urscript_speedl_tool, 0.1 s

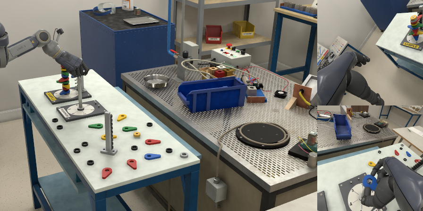R -347 703 1865, 14 91 38, 94 0 -35, 19, tips 18 23 107, 17 69 108, 6 45 65, -10 42 58, -22 41 53. L -728 544 1794, 0 100 0, 5 0 -100, 96, tips 15 12 123, 21 -106 124, 4 -106 125, -13 -107 122, -28 -104 102. Base. Camera 886, 1 41 91, 100 -2 0

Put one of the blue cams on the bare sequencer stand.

speedl(in_tool([-0.021, -0.001, 0.038, 0.00, 0.00, 0.00]), a=5) # right
rq_move(245) # right
set_thumb([0.000, 0.000, 0.000]) # right
set_index([0.000, 0.000, 0.000]) # right
set_middle([0.000, 0.000, 0.000]) # right
set_ring([0.000, 0.000, 0.000]) # right
set_little([0.000, 0.000, 0.000]) # right
speedl(in_tool([0.000, 0.000, 0.000, 0.00, 0.00, 0.00]), a=5) # left
rq_move(0) # left
set_thumb([0.000, 0.000, 0.000]) # left
set_index([0.000, 0.000, 0.000]) # left
set_middle([0.000, 0.000, 0.000]) # left
set_ring([0.000, 0.000, 0.000]) # left
set_little([0.000, 0.000, 0.000]) # left
set_base([0.000, 0.000, 0.00])
